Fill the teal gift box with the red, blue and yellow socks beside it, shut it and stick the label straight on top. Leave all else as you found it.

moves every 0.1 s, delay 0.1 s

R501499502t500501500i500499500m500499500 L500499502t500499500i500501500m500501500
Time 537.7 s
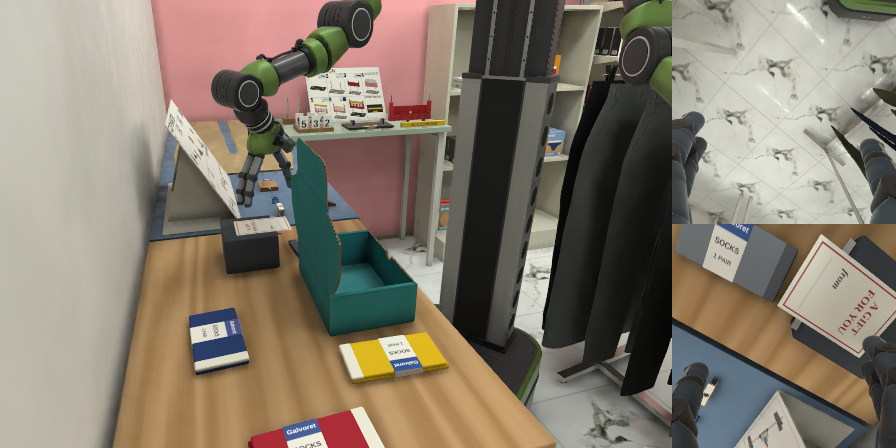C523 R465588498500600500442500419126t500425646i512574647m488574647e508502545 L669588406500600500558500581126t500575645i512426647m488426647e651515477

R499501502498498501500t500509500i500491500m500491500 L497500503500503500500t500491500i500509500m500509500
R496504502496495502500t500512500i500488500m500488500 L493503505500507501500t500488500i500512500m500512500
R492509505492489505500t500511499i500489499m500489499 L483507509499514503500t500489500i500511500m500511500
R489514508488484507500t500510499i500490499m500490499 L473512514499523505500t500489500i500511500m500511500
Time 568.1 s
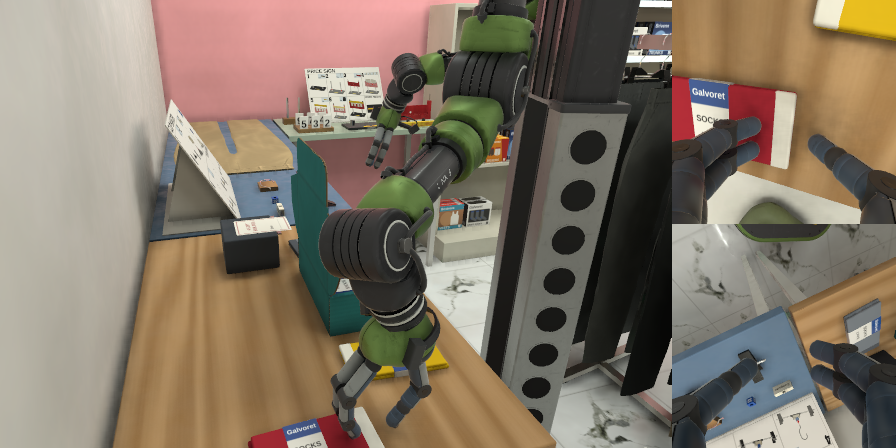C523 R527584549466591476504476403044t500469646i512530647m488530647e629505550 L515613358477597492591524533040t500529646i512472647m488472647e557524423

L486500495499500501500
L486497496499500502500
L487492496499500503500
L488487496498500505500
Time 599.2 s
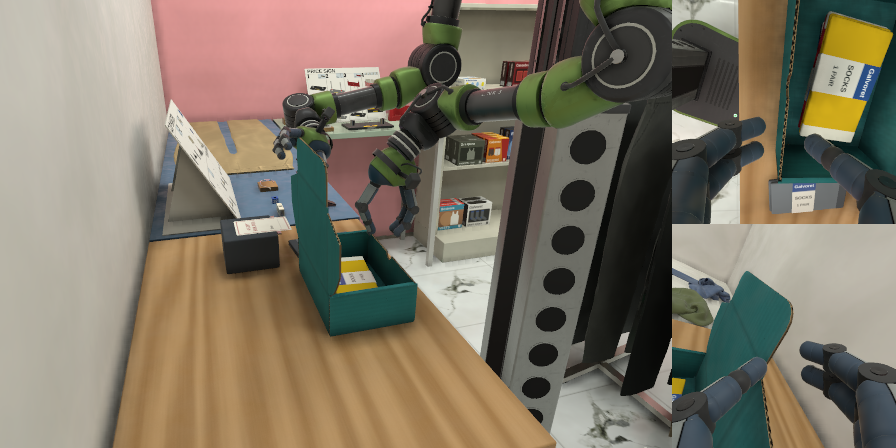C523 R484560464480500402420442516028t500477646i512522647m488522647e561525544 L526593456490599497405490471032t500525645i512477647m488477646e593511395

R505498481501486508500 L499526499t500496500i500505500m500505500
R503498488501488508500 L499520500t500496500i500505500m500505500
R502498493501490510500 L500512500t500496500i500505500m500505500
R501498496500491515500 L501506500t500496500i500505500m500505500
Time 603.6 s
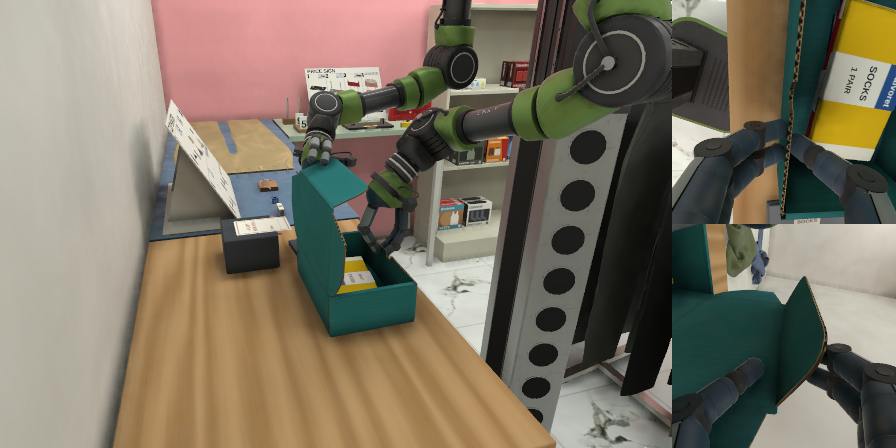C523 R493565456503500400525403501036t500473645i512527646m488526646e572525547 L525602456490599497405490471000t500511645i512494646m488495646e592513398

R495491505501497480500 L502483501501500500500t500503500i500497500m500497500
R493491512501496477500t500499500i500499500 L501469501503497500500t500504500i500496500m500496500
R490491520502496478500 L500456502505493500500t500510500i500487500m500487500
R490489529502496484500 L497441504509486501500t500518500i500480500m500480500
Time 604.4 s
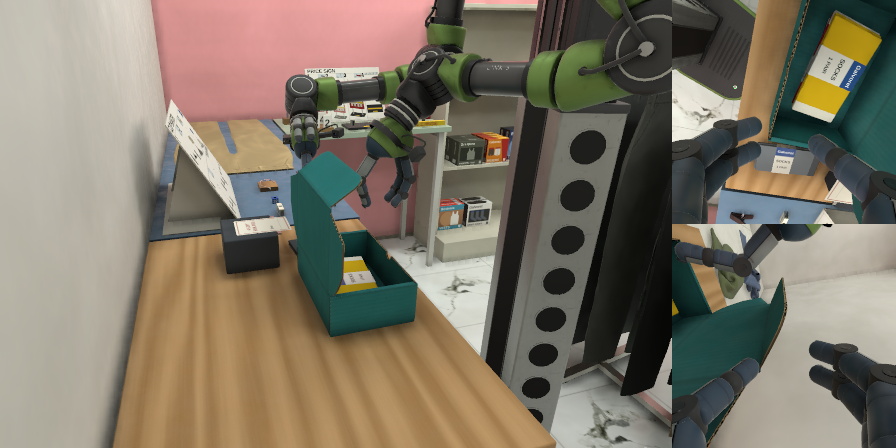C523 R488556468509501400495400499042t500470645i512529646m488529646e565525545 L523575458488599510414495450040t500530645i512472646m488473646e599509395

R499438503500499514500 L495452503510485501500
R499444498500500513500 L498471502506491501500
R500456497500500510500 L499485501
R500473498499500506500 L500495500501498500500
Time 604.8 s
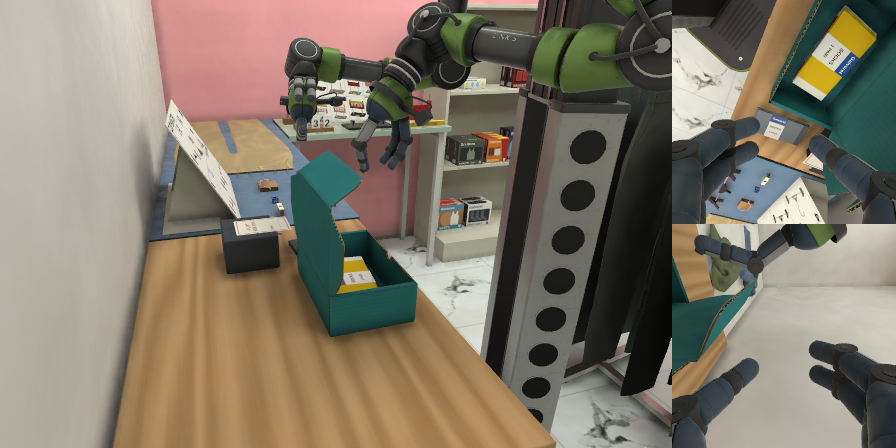C523 R488539470509504401510401497042t500470645i512529646m488529646e568525546 L522560459485597519423500436041t500530645i512471646m488471646e603508397

R501486500 L500498500
hold
hold
Lt500500501
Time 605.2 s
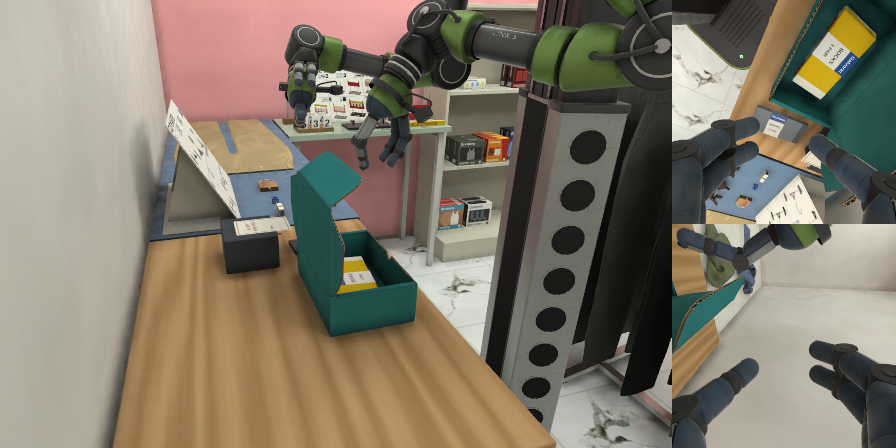C523 R488534470509503400514401498042t500470645i512529646m488529646e568525546 L522559459485597519423501436041t500530645i512471646m488471646e603508397

hold
B499502503
B494508514
B485518532
B477527548
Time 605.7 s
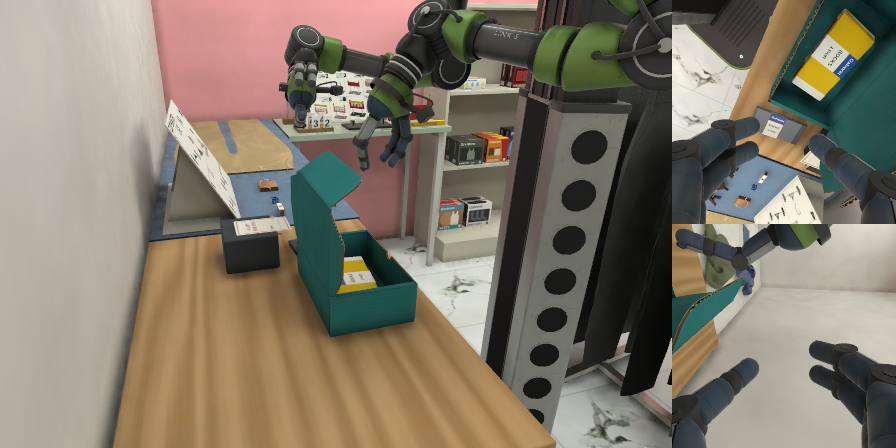C523 R488534468511503401513401499042t500470645i512529646m488529646e568525544 L523559457485597518425501434042t500530646i512471646m488471646e605508396

R506498493501500501500 B472534559
B470536563
B471534561
B476528551
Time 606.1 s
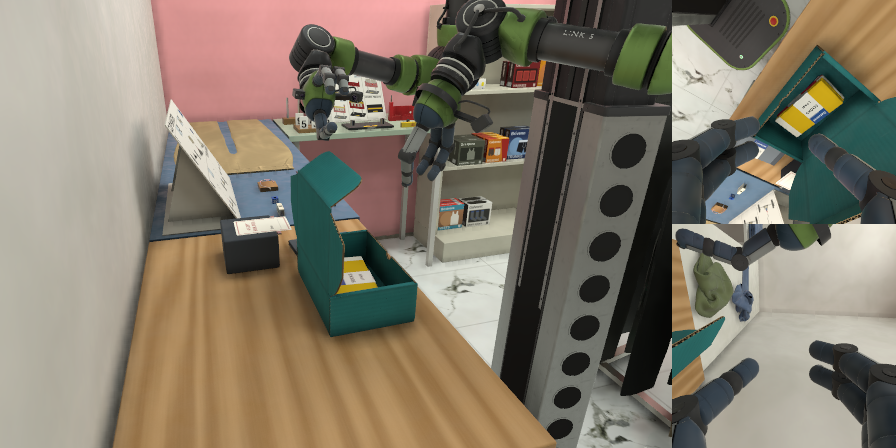C523 R505534437527503404514401500042t500470645i512529646m488529646e571525527 L540559433482597516436501423042t500530646i512471646m488471646e631508386

B484519535
B493508516
hold
hold
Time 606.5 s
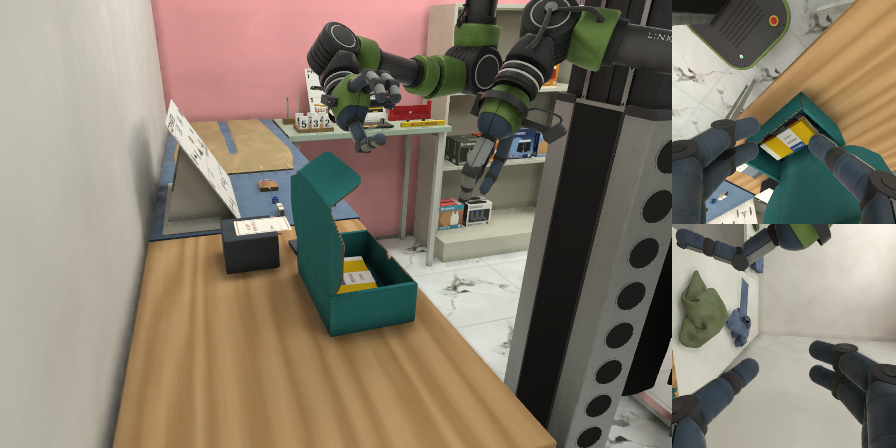C523 R520533419537504407514401502042t500470645i512529646m488529646e574525516 L555559418480597514445501417042t500530646i512471646m488471646e648509383

hold
hold
hold
hold
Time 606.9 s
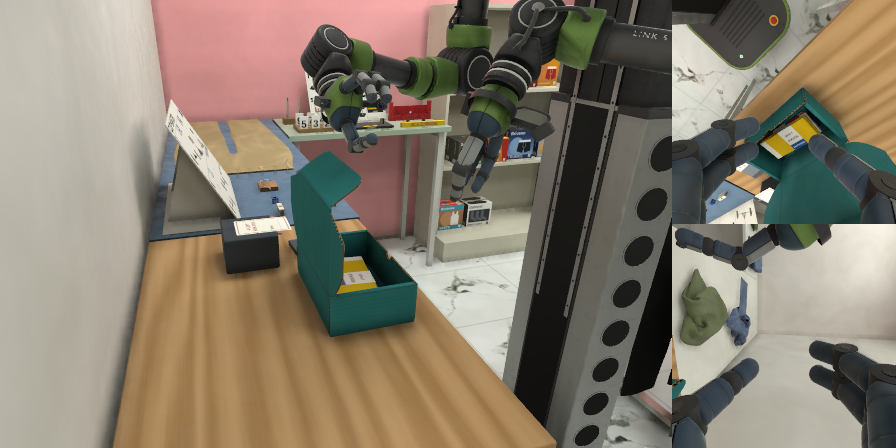C523 R517534421537503407514401502042t500470645i512529646m488529646e573525516 L552559420481597514445501417042t500530646i512471646m488471646e649508384

hold
hold
hold
R496502507501498503500 L495500501501501499500
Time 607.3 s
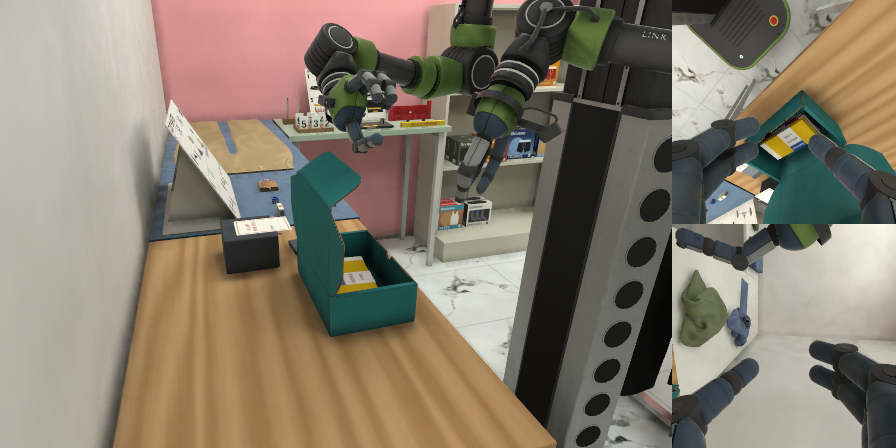C523 R518533420537504407514401502042t500470645i512529646m488529646e573525516 L554559419480597514445501417042t500530646i512471646m488471646e649508383

R492504513502496507500 L490500498
R483508524503492514500 L479500494503503498500
R474512534505489520500 L469500490504505498500
R464515545506485526500 L458499484506506497500
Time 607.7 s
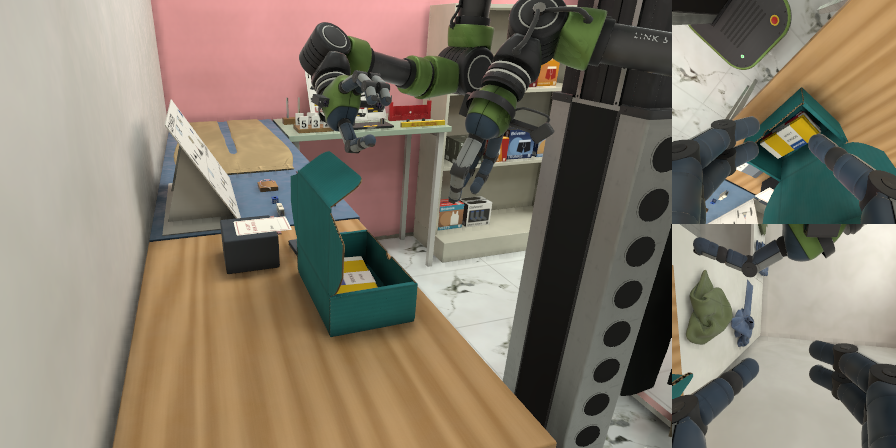C523 R516535423540508409520402501042t500470645i512529646m488529646e572525516 L551559419482597516444503417041t500530646i512471646m488471646e649510389

R457518552508483528500 L450498479508508496500
R451519556508483529500 L443497472510509496500
R449521557509483528500 L440496465511510496500
R448522557510483528500 L439497460513512496500
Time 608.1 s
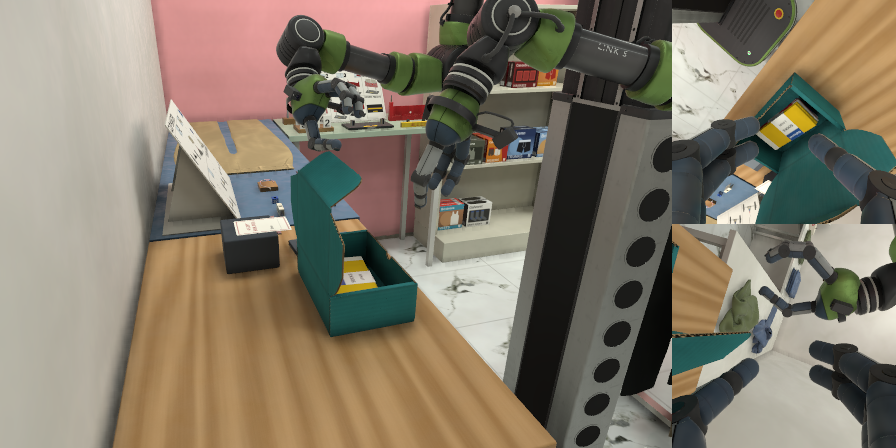C523 R504541439550527418547412500042t500470645i512529646m488529646e564524514 L536559414488596525438512423041t500530646i512471646m488471646e639518408

R450524557510482527500 L441498457515513496500
R455528557511481526500 L445502458517515496500
R461533557511481526500 L451506461519516497500
R470537555511481525500 L460512469520517497500
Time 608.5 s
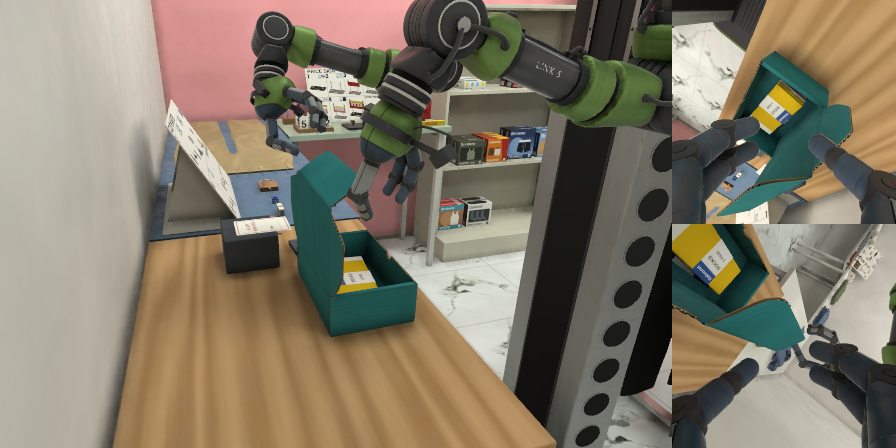C523 R487549457553550432571429503042t500470645i512529646m488529646e554522513 L517559402498591541429528435041t500530646i512471646m488471646e611525413

R479539551511481523500 L470515477519516498500
R488534541509484519500 L481515487516514498500
R495526530507488514500 L489513493512510499500
R499516518504493509500 L495508498508506499500
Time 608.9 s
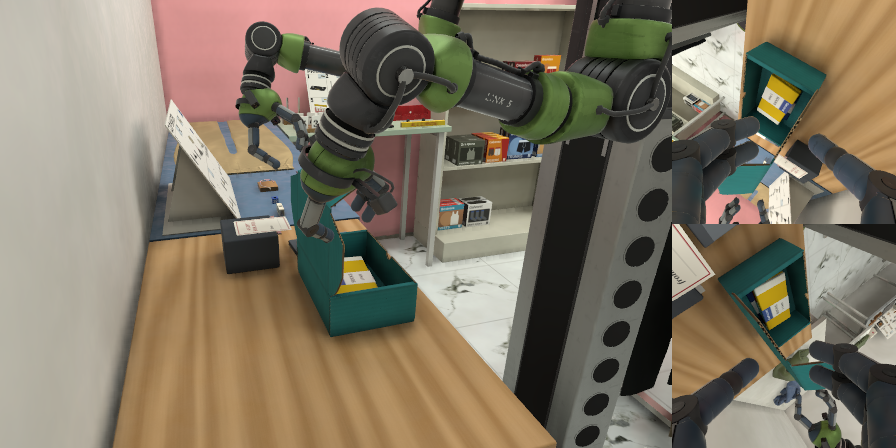C523 R479561474550570449585448512042t500470645i512529646m488529646e551522515 L506563394510580559420542457042t500530646i512471646m488471646e591524405

hold
L500501500
hold
hold
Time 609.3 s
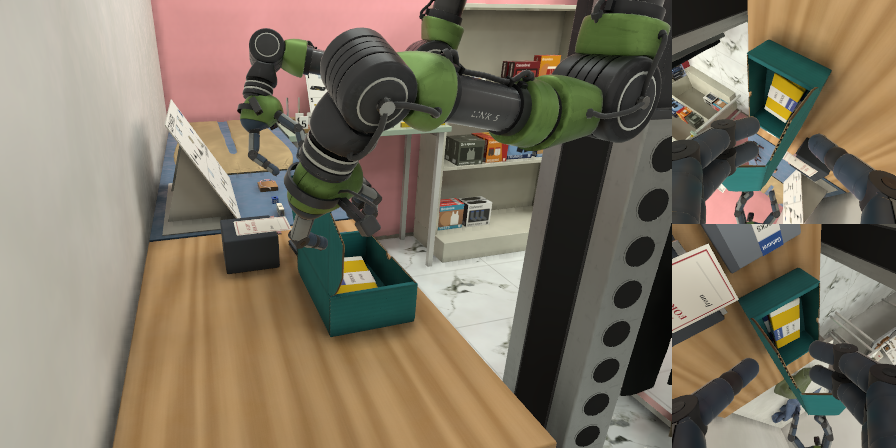C523 R478566479548575455587454516042t500470645i512529646m488529646e553522516 L504565393514575564419546464041t500530646i512471646m488471646e587524403

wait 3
R502499499
L502499500
hold
R501499500
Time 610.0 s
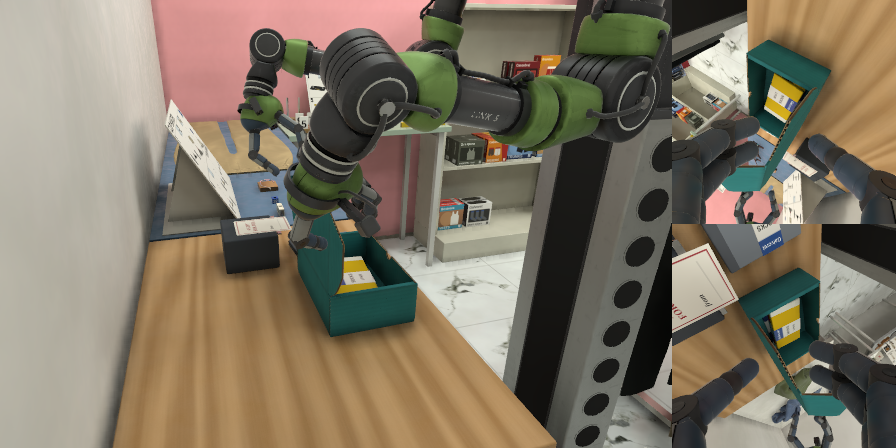C523 R478566478548575455588454516042t500470645i512529646m488529646e553522516 L504565393514576564419546464041t500530646i512471646m488471646e587524403

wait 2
R502502498t500505500i500496500m500495500 L501503502500500501500t500494500i500505501m500504501
R503506496 L500506504i500505501
R504512492500499501500t500505500i500496500 L500513507t500494500i500505500m500504500
R505517489t500505500i500496500m500495500 L499518509499500502500t500494500i500506500m500506500
R505522486499499502500t500505500i500496500 L499523511t500494500i500506500m500506500
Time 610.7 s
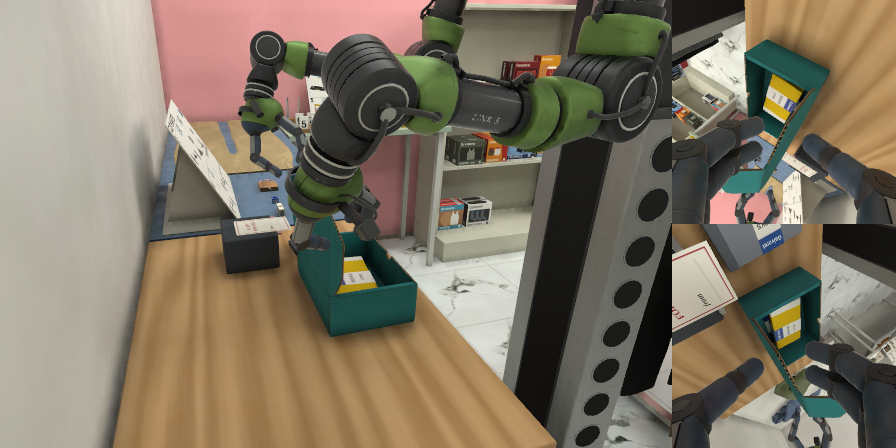C523 R479567477548576455588454516034t500475645i512526646m488524646e554522515 L504567394514576564418545464032t500524646i512476647m488475647e588524403

R506524484499499502500t500505500i500496500m500496500 L499524512499501502500t500494500i500506500m500505500
R506523485t500505500i500496500m500496500 L499522512499501502500t500494500i500506500m500505500
R506519487499499502500t500505500i500496500m500496500 L499519510t500494500i500506500m500505500
R504513491t500505500i500496500m500496500 L500514507t500494500i500506500m500505500
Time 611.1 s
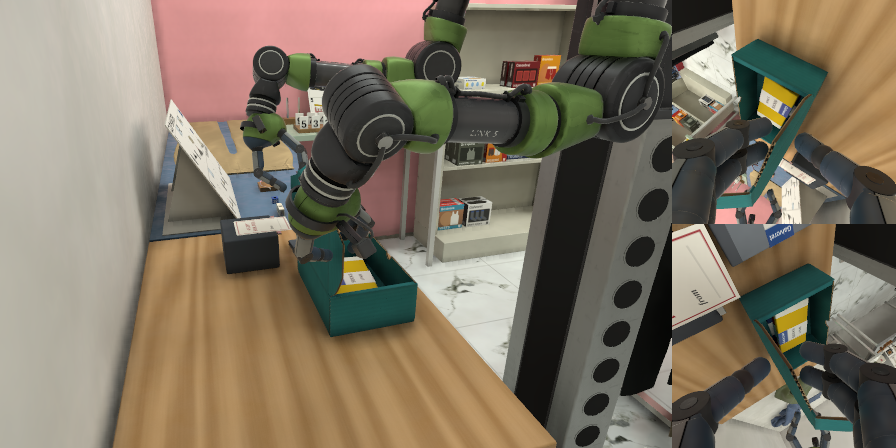C523 R480575472547576455588456518023t500481645i512521646m488520646e555523514 L504575397513576563417544464018t500517646i512482647m488481647e590524405

R503508495t500505500i500496500m500496500 L501508504500500501500t500494500i500506500m500506500
Rt500505500i500496500m500496500 L501504502t500494500i500506500m500506500
Rt500505500i500496500m500496500 Lt500494500i500506500m500506500
R502500500500501501500t500505500i500496500m500496500 L501500501500499501500t500499499i500507499m500501499
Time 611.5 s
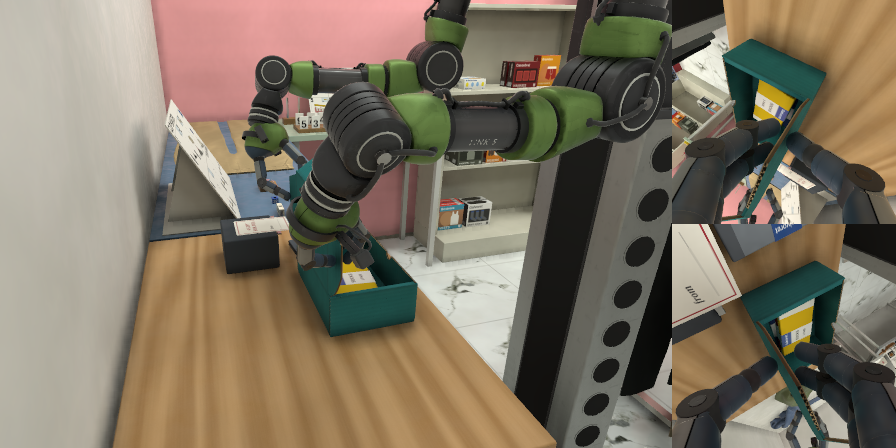C523 R481578470546576455588457518012t500487645i512517646m488515646e556523514 L503578399512577563417543464005t500510646i512489647m488486647e590524405

R502500500500503501500t500505500i500496500m500495500 L502500502500497501500t500491495i500507496m500509496
R505500501500507502500t500499500i500496500m500500501 L505500503499493502500t500482490i500513493m500517492
R509500502500512504500i500496500m500501500 L508500504498488503500t500475485i500517490m500522489
R514500502499519505500i500496500m500500499 L512500506498481505500t500477486
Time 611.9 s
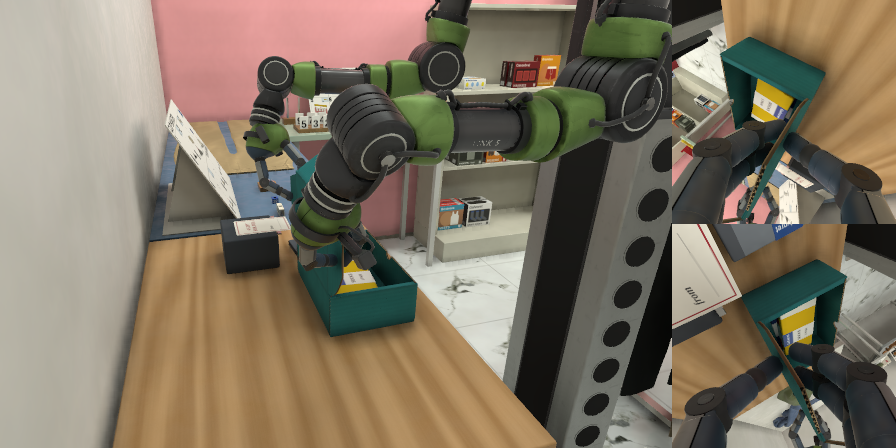C523 R481578470544577454589458516005t500490646i512512646m488513647e557523514 L503579399510577563417542462000t500507645i512494646m488488647e592524406

R518500502499525507500i500496500 L515500508497475506500t500478487
R520500501498531506500i500495500 L517500510497469506500
R520501500498535506500i500495500 L517500512498465505500
R520501498498538504500t500510495i500495497m500493497 L515501514499462504500
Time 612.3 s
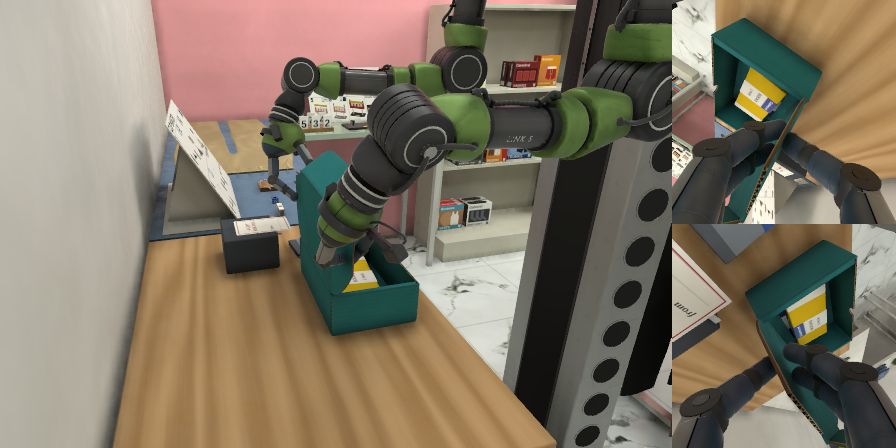C523 R485579470527579444593464494006t500487646i512507646m488513646e572525517 L507579401490579561427536442000t500506644i512495645m488488646e605525412

R519501496498540503500t500520490i500489493m500485494 L513502516500459504500
R519501493498541503500t500526486i500485491m500480491 L511502517500458503500
R518501490498542503500t500523487i500488493m500480491 L510503519500458504500
R518501488498541503500t500522488 L508503519500459504500
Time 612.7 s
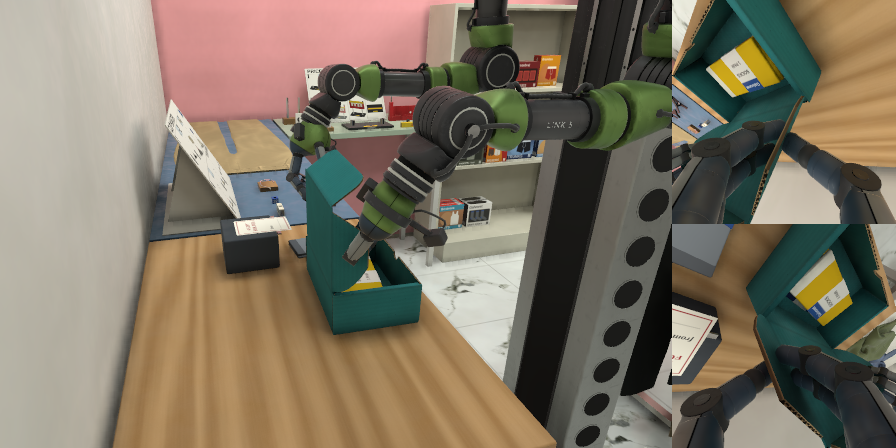C523 R491579470498578438583467456000t500491644i512502644m488511645e589524522 L511579405463578550457533416000t500506644i512494645m488489646e622523416

R516502486497541503500i500487493m500483493 L506504519500459504500
R513502485497541504500i500485492m500485493 L502503519500460505500
R511502484497540505500 L500504518500461506500
R510503485496535507500 L500505517499465508500
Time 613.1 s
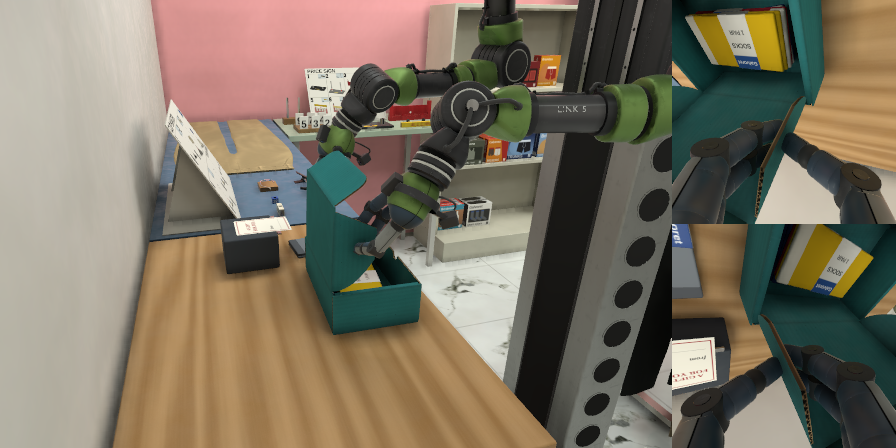C523 R496580466468576444556468424000t500491643i512504645m488508645e595522530 L513579411442577528497532405000t500506644i512493646m488490645e631521410

R512505488495529510500i500483491m500487494 L503507515499471511500t500479488i500519490m500518492
R514509494493518516500 L509510513497481516500
R517513500492509521500 L514514510494491521500
R518518504493500526500 L518519507491500525500
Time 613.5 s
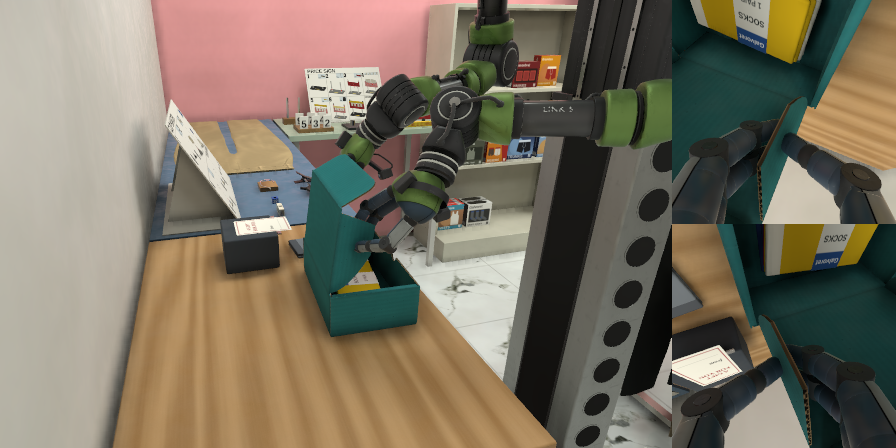C523 R498581463443569456531468410000t500492643i512504645m488508645e592522536 L514581415428569504526532409000t500505644i512492646m488491645e629521401

R518522506494494529500i500482490 L519523504488506528500
R516525508495490532500 L518526502485510528500
R514528508497488533500t500520490 L516528502483512528500
R512529507499487532500 L513528501481512527500
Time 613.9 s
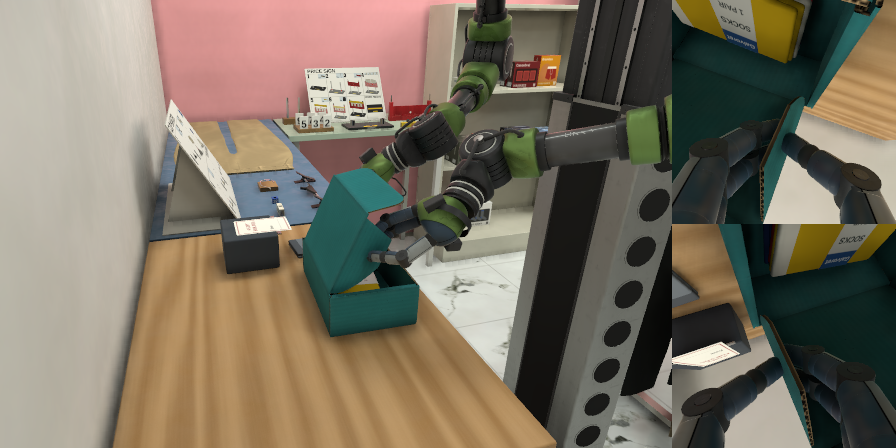C523 R504586465426546451541473413000t500492643i512504645m488509645e592520544 L519586416411546498516527405000t500505644i512492646m488491645e631519392

R511529506501488531500 L511526501481511525500i500521489
R508524504501490525500t500519490i500480488 L508521502484509521500
R506519503501493519500 L505515502488507515500
R504512502501496512500t500518491i500478487 L503508502493504509500
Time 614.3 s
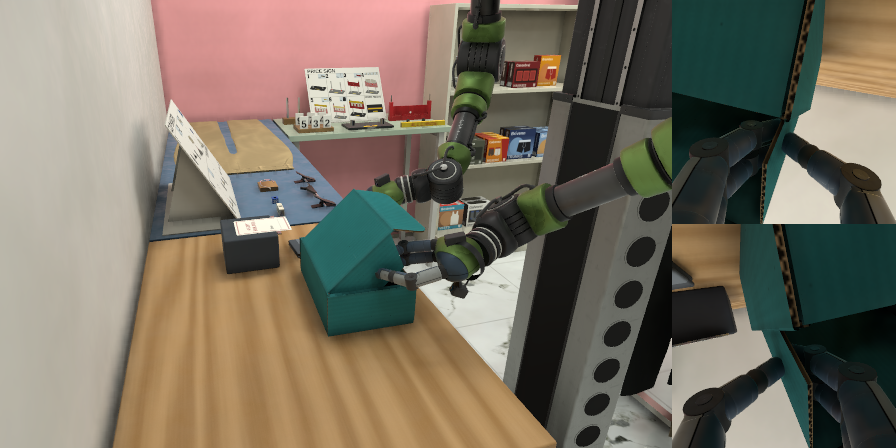C523 R507593467421519442558490419000t500493643i512506645m488508645e588521542 L523594416402520503499509400000t500505644i512492646m488491645e623521392

R502507501501498506500
hold
R501503500
Ri500477486
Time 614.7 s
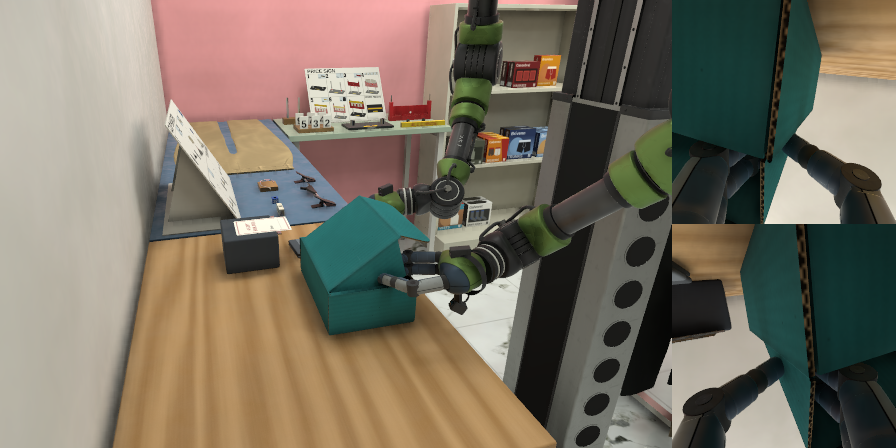C523 R507595468422511439561496421000t500493643i512506646m488508645e586523538 L524596416401512505495503400000t500506644i512492646m488491645e620522394

hold
L500499501500501500500t500489495i500511495m500509497
L501499501t500501500i500501500m500501500
L502498502500502500500t500501500i500499500m500499500
Ri500476485m500489495 L503498502t500502500i500497500m500497500
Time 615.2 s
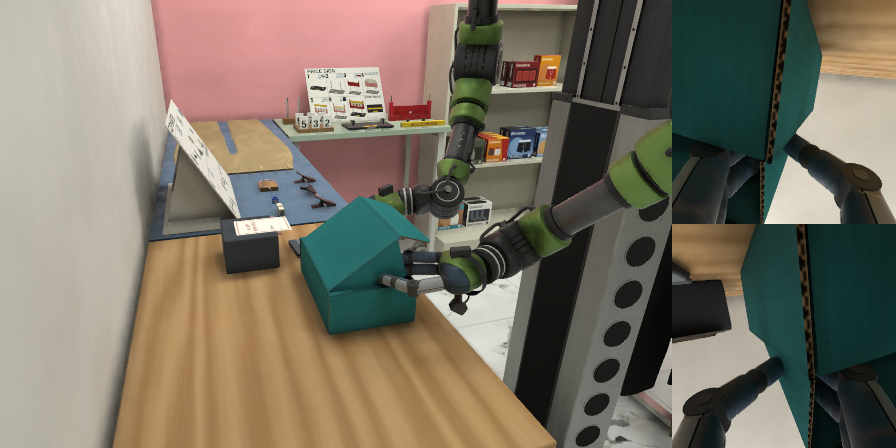C523 R508595468422511439561496421000t500493643i512506646m488507645e586523538 L524596416401512506494502400000t500507644i512492647m488491646e620522394

L505497502t500502499i500496499m500496499
L509497503500501500500t500508500i500491500m500492500
L516496504t500511500
L525496504t500509501m500495501
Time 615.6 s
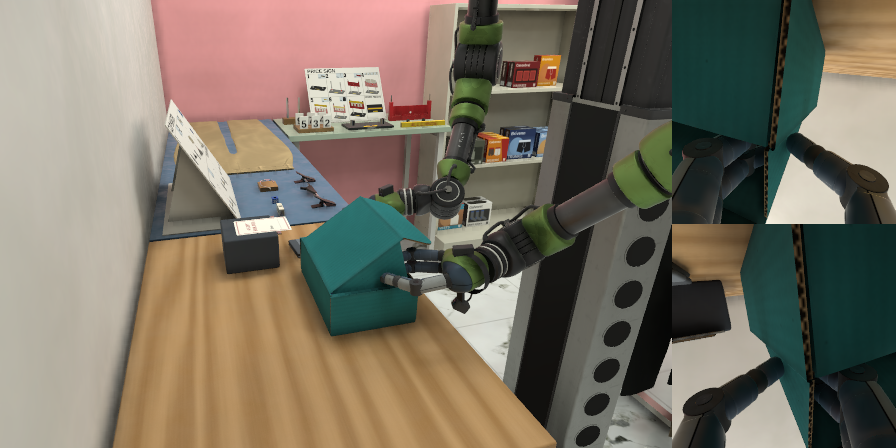C523 R508596468422511439561496421000t500493643i512506645m488508645e586523538 L525596417401512507493503400008t500512644i512487646m488486645e620522392

L531494499i500497500
L536494490t500501501
Rt500517491i500475484 L535491477500500499500
L531488465
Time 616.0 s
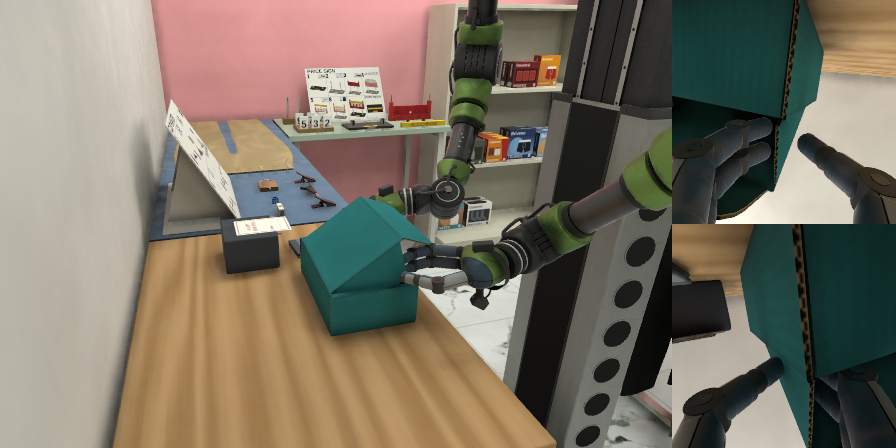C523 R508596468422511439561496421000t500493643i512506645m488508645e586523538 L534594417401512508493503400022t500520645i512481647m488482646e617520383

L523482463501499497500
L514474470503498493500
L505465485505497489500
L497457500508496485500
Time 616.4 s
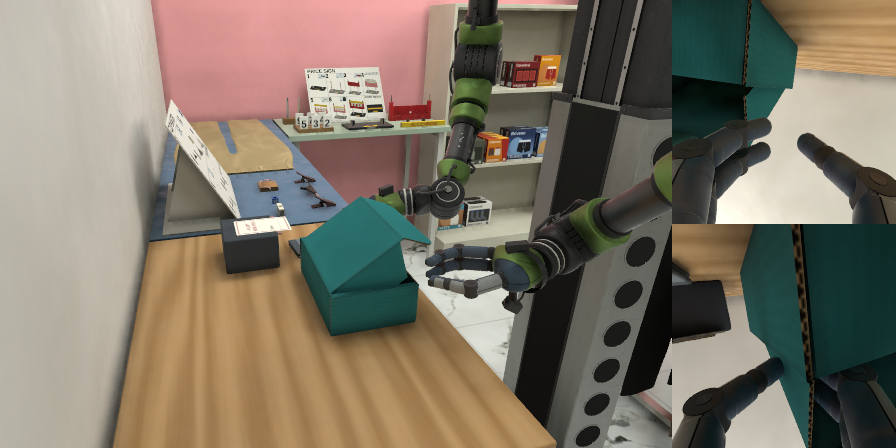C523 R508596468422511439561496421000t500492643i512506645m488508645e586523538 L543589406401515507493504400022t500520646i512481647m488482646e616514368

L489453513510496482500
Rt500517492i500474483 L480452521512496480500
L470457527514497478500
L460465531517498476500
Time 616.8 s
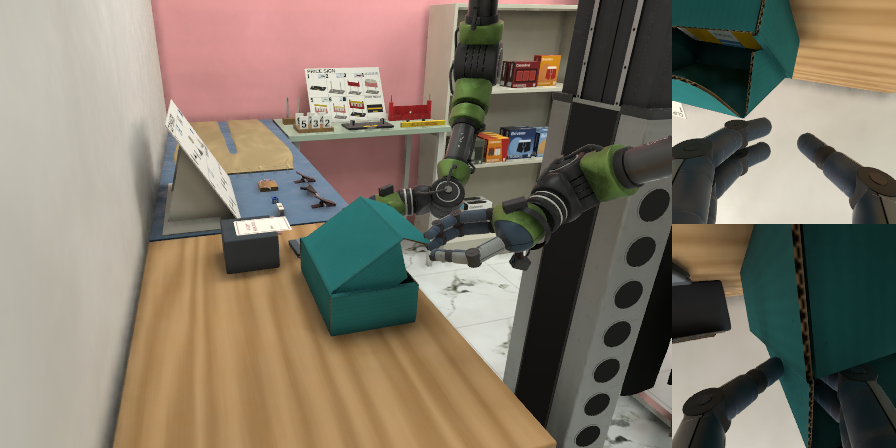C523 R508596468422511439561496421000t500492643i512506645m488508645e586523538 L540577408406534504501514401022t500520646i512481647m488482646e635507366

L451476533520500474500
L443488535522502472500
L439500534524505471500
L439510532525507470500
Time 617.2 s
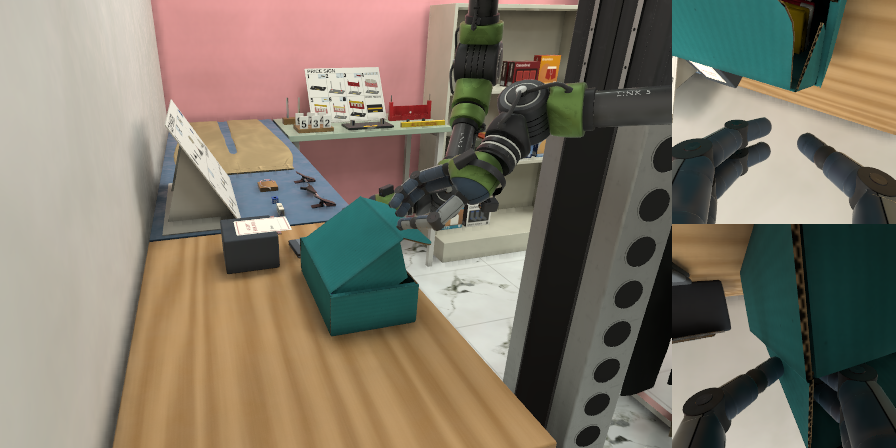C523 R508596468422511439561496421000t500492644i512506645m488508645e586523538 L527569418419558511510532406022t500520646i512481647m488482646e644512387

Ri500473482m500490496 L443517529526509470500
L448520525526511469500
L455521521526512470500
L463521517524513472500
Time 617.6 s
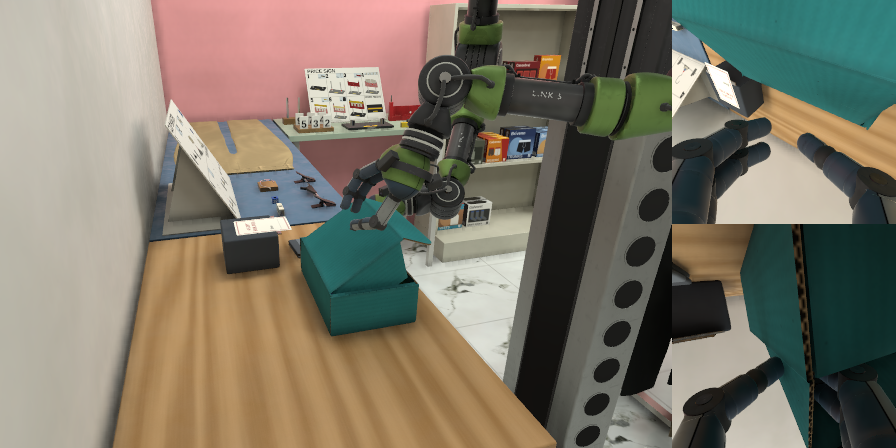C523 R508596468422511439561496421000t500492644i512506645m488508645e586523538 L509574428443575535518552417022t500520646i512481647m488482646e622523406

L474520514521511476500
L485519513515509482500
Rt500516493i500473481 L495518513509505488500
L503517513
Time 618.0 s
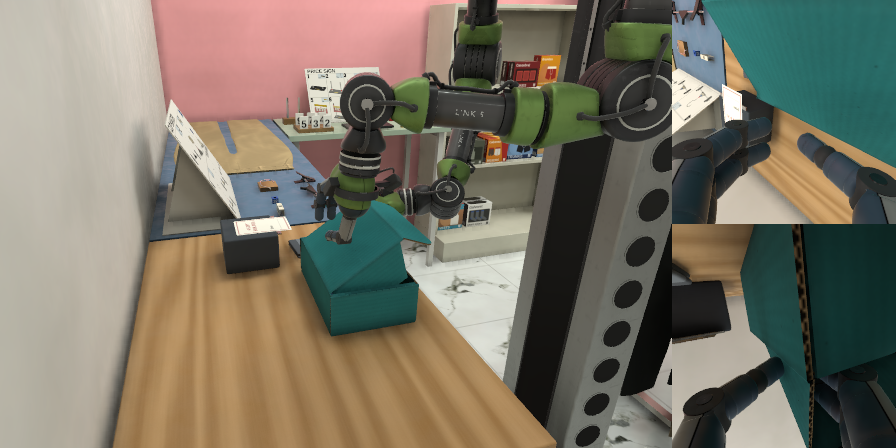C523 R508596468422511439561496421000t500493644i512506645m488508645e586523538 L500581434470575559525565428022t500520646i512481647m488482646e598525411

L507515512502501497500
L508512509
L506508506
Ri500472480
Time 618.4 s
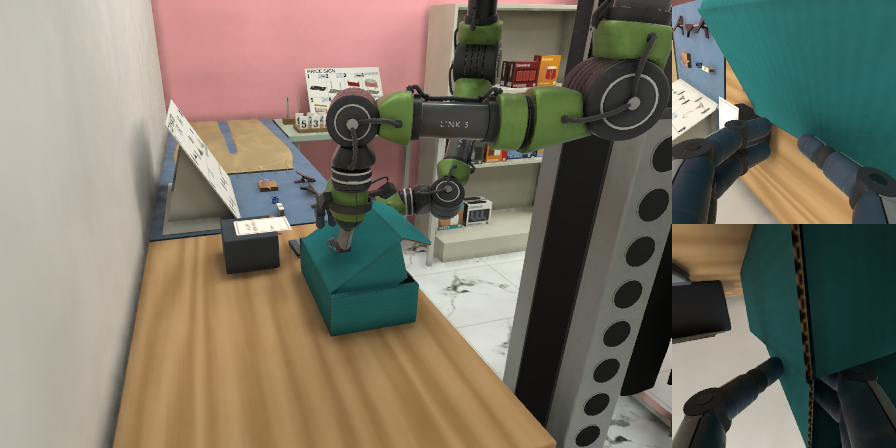C523 R508596468422511439561496421000t500492644i512506645m488508645e586523538 L501586438476575562527567430022t500520646i512481647m488482646e595525411

hold
hold
R502501501t500513494i500477485m500492497
R504501501501501500500t500505498i500490495m500497499
R506501502501502500500t500499500i500501500m500501500
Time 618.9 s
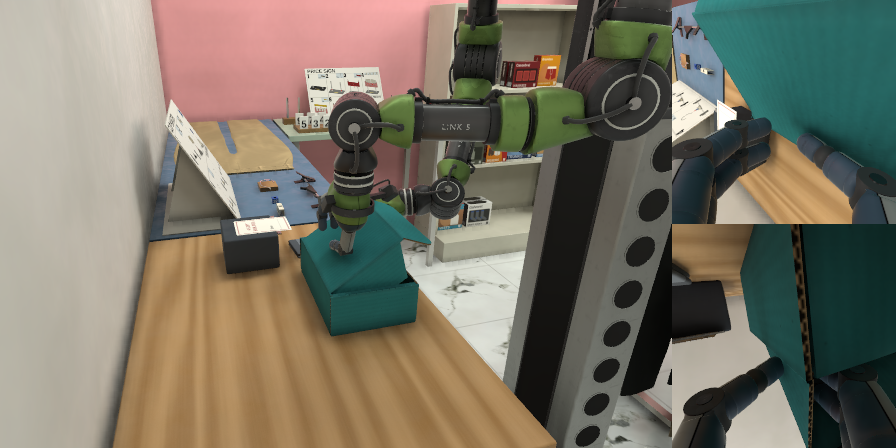C523 R508596468422511439561496421000t500492644i512506645m488508645e586523538 L501587439476575562527567430021t500520646i512481647m488482646e596525411

R508500503t500498500i500502500m500502500
R509500503501502500500t500497500i500503500m500503500
R510498503t500496500i500503500m500504500
R516497505t500491501i500510500m500509501
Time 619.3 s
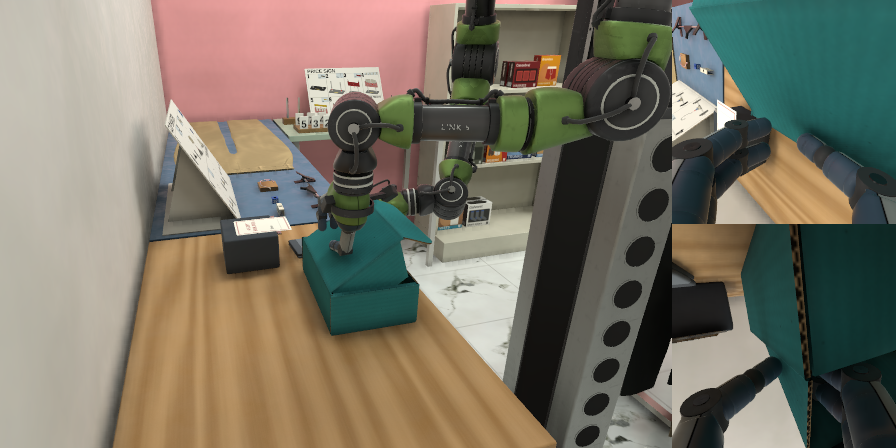C523 R510596468421511440560497420003t500489644i512509646m488510646e584522539 L501587439476575562527567430021t500520646i512481647m488482646e596525411

R521495508t500492501
R526494515t500494501
R526493523t500497500m500503500 Lt500501500
R520493535t500498500
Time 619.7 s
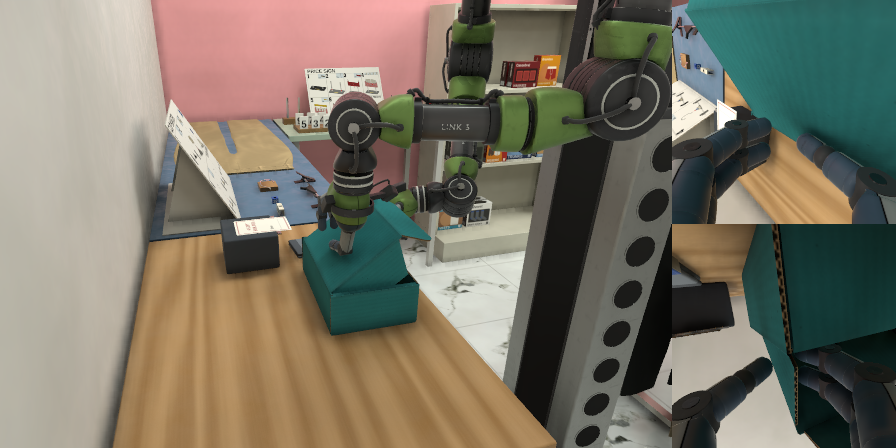C523 R515594471420512441559497419020t500481645i512518646m488518646e582521543 L501587439476575562527567430021t500520645i512481647m488482646e596525411

R512491544499500499500
R504487546496502495500
R500482541493504490500
R503478526488507483500
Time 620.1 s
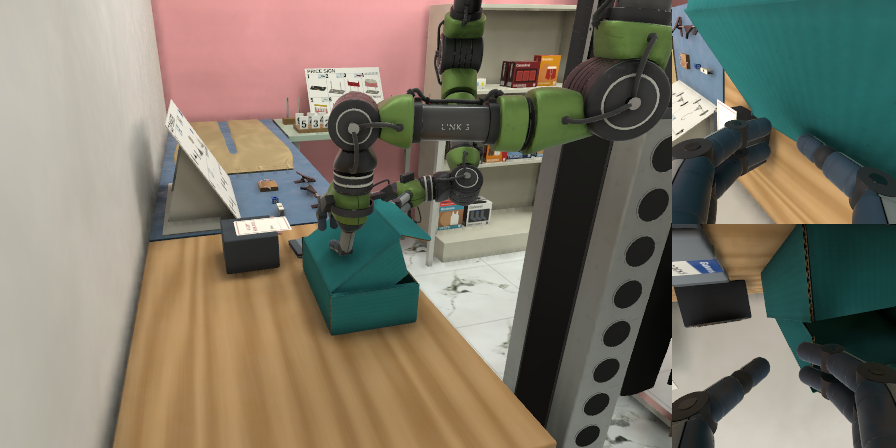C523 R520592483420513441559495419023t500479645i512519646m488520646e579517555 L501587439476575562527567430021t500520645i512481647m488482646e596525411

R508475512484509478500 Lt500502500
R515474499481511473500
R519475493480513470500 Lt500502501
R524477487480514469500
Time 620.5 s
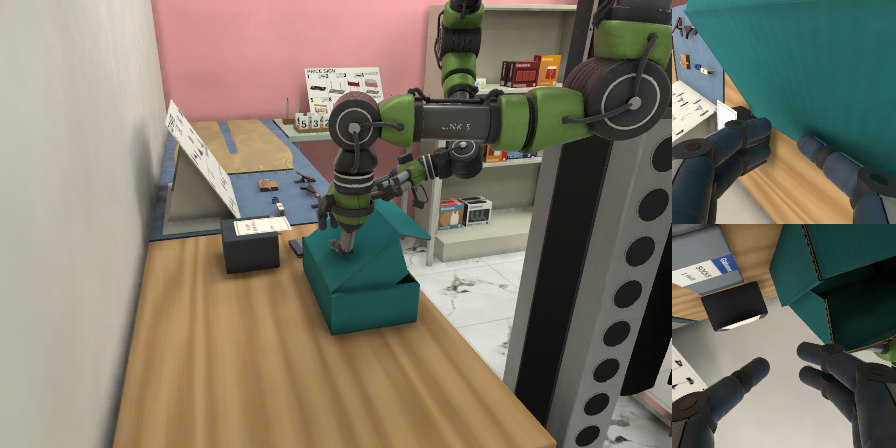C523 R522585489419521446548471417023t500479645i512519646m488520646e580510569 L501587439476575562527567430021t500520645i512481647m488482646e596525411

R528480483480515469500
R531484478480516469500
R532487474480517470500
R530490466481518470500
